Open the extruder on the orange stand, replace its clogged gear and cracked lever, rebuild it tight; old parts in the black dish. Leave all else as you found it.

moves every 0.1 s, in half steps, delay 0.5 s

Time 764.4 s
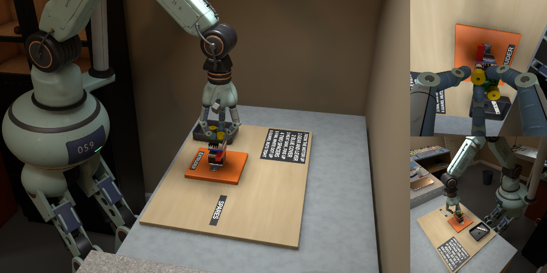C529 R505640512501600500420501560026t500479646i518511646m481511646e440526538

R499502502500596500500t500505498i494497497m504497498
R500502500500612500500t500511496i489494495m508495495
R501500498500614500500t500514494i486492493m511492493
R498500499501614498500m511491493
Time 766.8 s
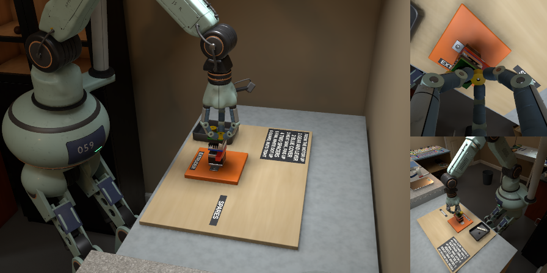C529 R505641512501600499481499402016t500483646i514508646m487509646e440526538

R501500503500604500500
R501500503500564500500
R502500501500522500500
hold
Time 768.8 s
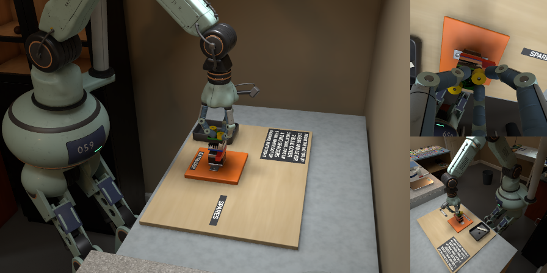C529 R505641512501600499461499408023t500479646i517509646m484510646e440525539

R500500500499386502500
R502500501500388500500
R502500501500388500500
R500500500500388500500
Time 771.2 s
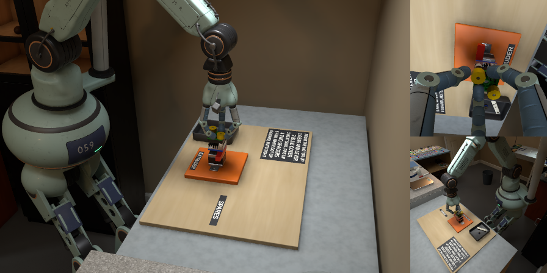C529 R505641513501600500420501560026t500479646i519511647m482510647e440526539

R500502500501596498500t500507497i492496496m506496496
R500502500501610498500t500511496i487493493m510494493
R500500500500614500500t500513494i484492491m514492492
R500500500500616500500i485492492
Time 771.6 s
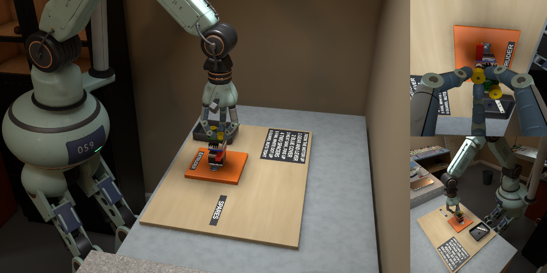C529 R505640513501600500427501568019t500482647i516509648m486508647e440526539

R500500500500614500500i486492492
R498500499500614500500
R498500499500612500500
R498500499501612498500
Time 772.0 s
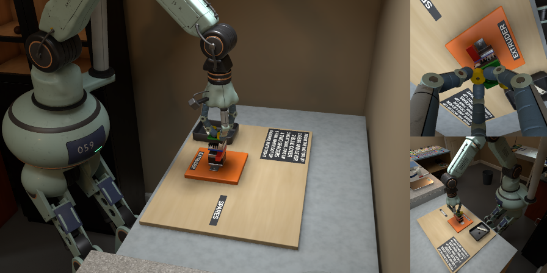C529 R506641513501600500489500599016t500483647i514508647m487508646e440526538

R498500499501612498500
R498500499500616500500
R498500499502612501500
R497500501501612498500t500510495m514490491
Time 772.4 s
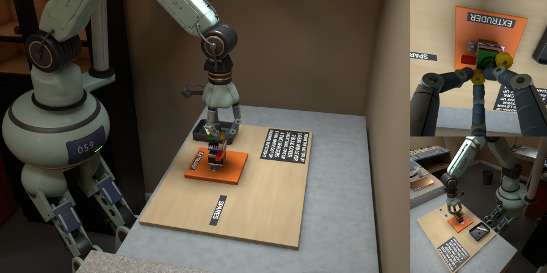C529 R506641512501600499569500573016t500483646i514508646m487508646e440526538

R497500501501612498500
R497500501500610500500
R497500501500610500500
R499500502500612500500
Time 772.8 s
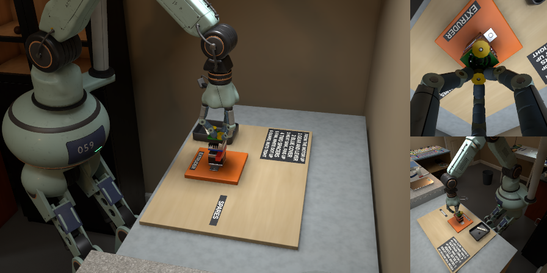C529 R506641512501600499600499495016t500484646i514509647m487508647e440526538

R499498502501614498500
R498500503501614498500
R498500503500612500500
R499500502500612500500
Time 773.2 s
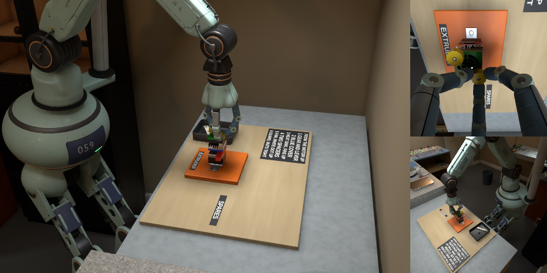C529 R505641512501600499563499422016t500484646i514509647m487508646e440526538

R499500502500612500500t500510496m512491493
R501498503501612498500
R501500503501614498500
R501500503500612500500
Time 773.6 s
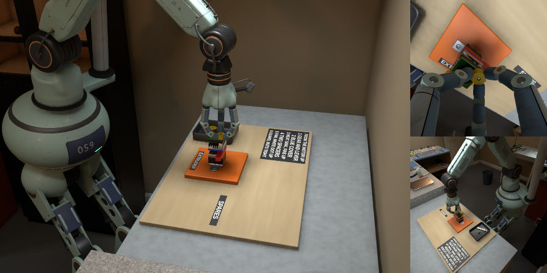C529 R505641512501600500481500402016t500484646i515508647m488508646e440526538

R501500503500604500500
R501500503500564500500
R499500502500524500500
hold
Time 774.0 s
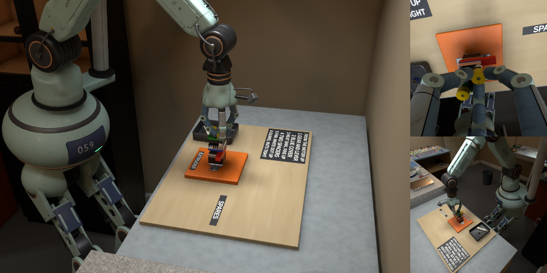C529 R505641512501600500419501441016t500483646i515508647m488508646e440526538

hold
R500498500500496500500t500506498i492496497m506496497
R500498500500490500500t500501500i499500500m501500500
R502500501500480500500t500498500i502501500m498501500
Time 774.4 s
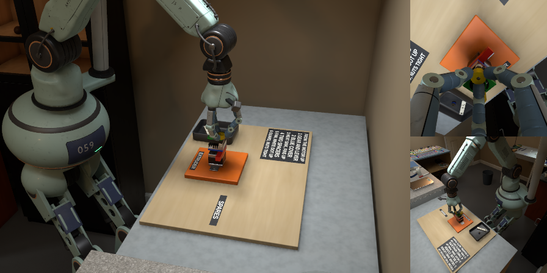C529 R505641513501600499400501509016t500483647i515508647m488507646e440526539

R502500501500466500500t500496499i504502499m497502499
R500500500500436500500i503501499
R500500500500404500500t500498500m498501500
R500500500500390500500m498501500
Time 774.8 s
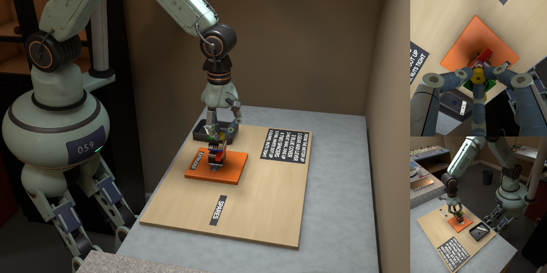C529 R505641513501600499400501508017t500482647i515508647m487508646e440525539

R500500500499388502500m498501501
R500500500499386502500m498501501
R500500500500388500500
R500500500500388500500
